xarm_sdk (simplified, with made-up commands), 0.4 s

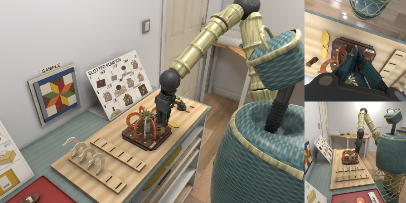R 484 -12 136, 12 -1 -99, 0 100 -1, 3. Camera 37 721 803, 48 -69 -54, -82 -58 2
arm.set_servo_cartesian([483.7, -11.5, 136.0, -179.4, 7.1, -179.8])
arm.set_gripper_position(26)

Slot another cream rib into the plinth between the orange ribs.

arm.set_servo_cartesian([493.7, -12.1, 129.7, -179.6, 1.5, -179.8])
arm.set_gripper_position(0)
